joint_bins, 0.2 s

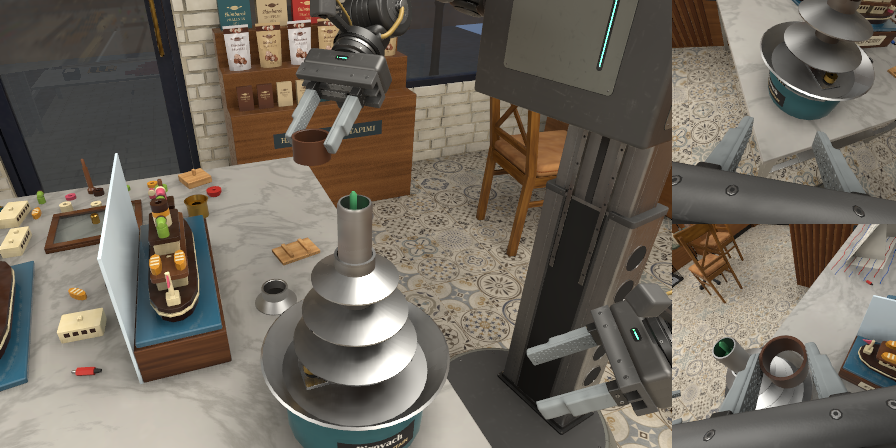R joints 114 14 -107 117 -51 -37 -21, 582 16 388, 71 41 -57, 50 -87 0, 47. L joints 65 79 -108 127 1 -16 -113, 450 314 168, 62 -52 -59, -64 -77 0, 66. Torso joints 822. Base. Camera 833 530 615, -41 -75 -53, -87 49 -2

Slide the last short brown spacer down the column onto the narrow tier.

131 104 136 106 119 137 138 97 128 128 128 128 128 127 128 152 128 128 128 128
